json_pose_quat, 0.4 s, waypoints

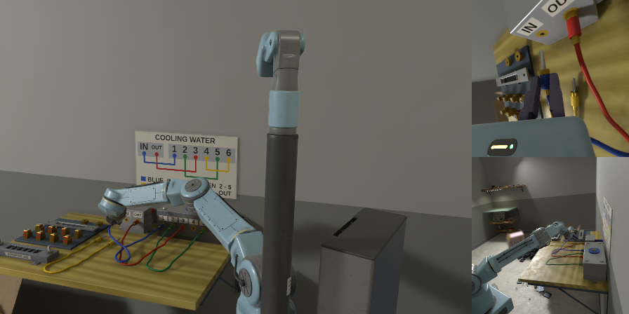R 836 -180 78, 55 -48 -68, -83 -26 -49, 15. Base. Camera -356 755 636, 55 -81 -20, -82 -57 2
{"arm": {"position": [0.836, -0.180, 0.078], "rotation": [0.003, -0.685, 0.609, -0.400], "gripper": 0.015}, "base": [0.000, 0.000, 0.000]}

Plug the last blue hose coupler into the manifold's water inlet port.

{"arm": {"position": [0.846, -0.195, 0.058], "rotation": [0.013, -0.686, 0.603, -0.407], "gripper": 0.000}}
